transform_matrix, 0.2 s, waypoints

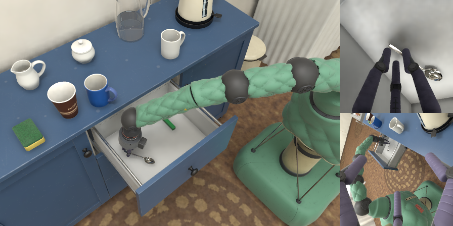R 461 -40 578, 25 81 -53, 85 -45 -28, 102. L 444 769 29, 14 6 -99, -7 -99 -7, 24. Camera -70 1036 1075, 43 -40 -81, -65 -76 4
right matrix: 0.467 0.848 0.252 0.461 0.380 -0.449 0.809 -0.040 0.799 -0.282 -0.532 0.578; gripper: 0.102
left matrix: 0.988 -0.069 0.138 0.444 -0.079 -0.995 0.064 0.769 0.133 -0.074 -0.988 0.029; gripper: 0.024

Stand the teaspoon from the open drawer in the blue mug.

right matrix: 0.466 0.848 0.252 0.460 0.379 -0.449 0.809 -0.041 0.800 -0.281 -0.530 0.578
left matrix: 0.988 -0.072 0.139 0.444 -0.082 -0.994 0.066 0.770 0.134 -0.076 -0.988 0.016
